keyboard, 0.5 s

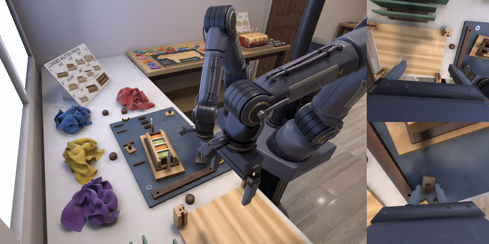R 89 642 649, 0 100 1, -19 -1 98, 34. L 121 422 343, 0 100 0, -48 0 88, 110. Base. Camera 1486, 1 58 81, 100 -2 0

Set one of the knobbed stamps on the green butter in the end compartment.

R> a1 x34
